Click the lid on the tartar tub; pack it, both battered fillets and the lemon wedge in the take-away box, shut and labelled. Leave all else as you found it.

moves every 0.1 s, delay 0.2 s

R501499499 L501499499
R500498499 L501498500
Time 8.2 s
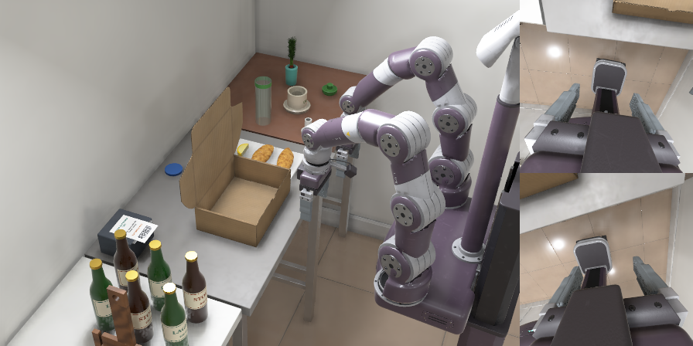C539 R565824659500600500545500589094e608718634 L535804592499600501545500589094e577714547

R500495500e500496500 L501495500e500496500
R501490500e500491500 L500490499e500490500
R501485499e500485500 L500486499e500485500
R501482499e499481500 L501482499e500482500
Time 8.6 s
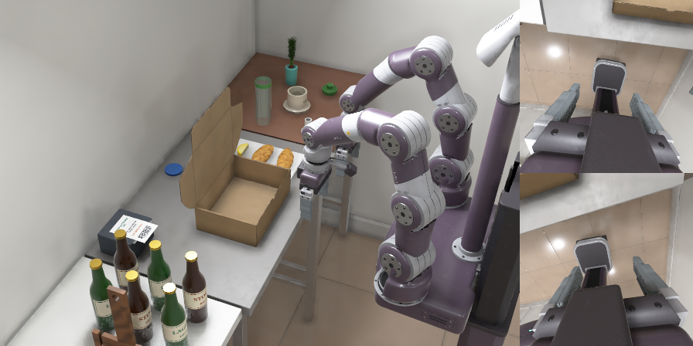C539 R565822659500600500545500589094e608716634 L535802592499600501545500589094e577713547

R500478499e500479500 L501478499e500479500
R500474499e502478499 L501474499e501478499
R501473499e503478498 L501474499e501478499
R501475500e502478499 L501475500e501478499
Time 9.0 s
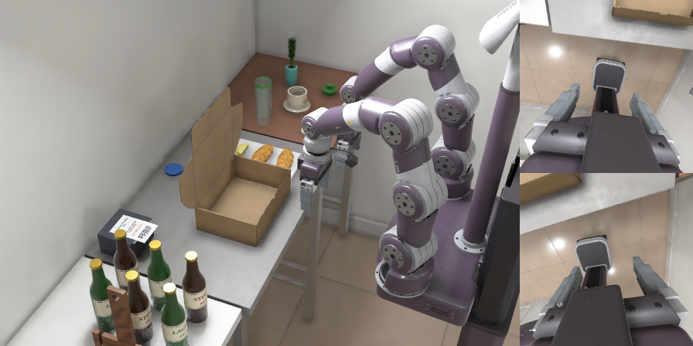C539 R565813659500600500545500589094e608707633 L535793592499600501545500589094e578704547

R501478500e500478500 L501477500e500478500
R501479499e499478501 L500478500e500479500
R501478499e499478500 L500479499e500479500
R500477499e500478500 L501478499e500478500
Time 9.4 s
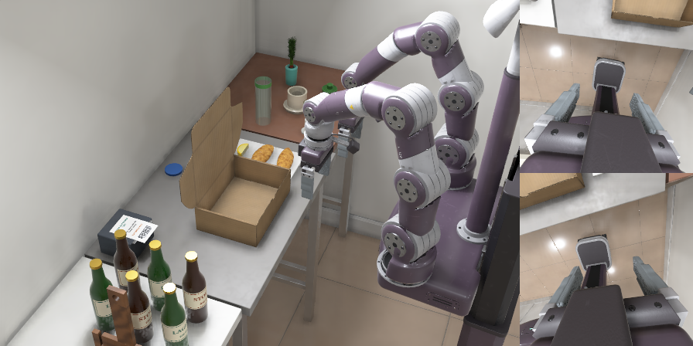C539 R565802659500600500545500589094e609698633 L535782592499600501545500589094e578695547

R500477499e500478500 L501477499e500477500
R501477499e500478500 L501476499e500477500
R501476500e500477500 L501476499e500477500
R501476500e500477500 L501476499e500477500
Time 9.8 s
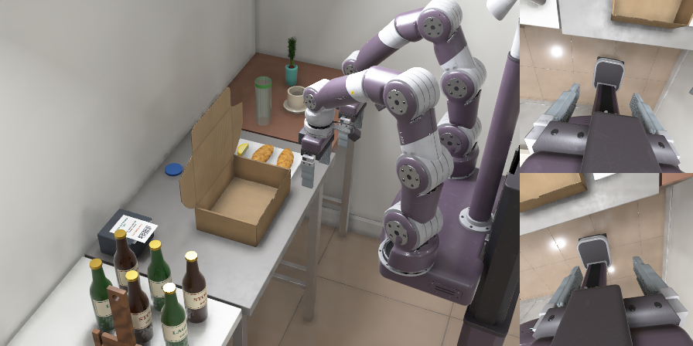C539 R565793659500600500545500589094e609688633 L535774592499600501545500589094e578685547

R501476499e500477500 L500476500e500477500
R501477499e500477500 L500477500e500477500
R501477499e500477500 L501477499e500478500
R500477499e499477500 L501477499e500478500
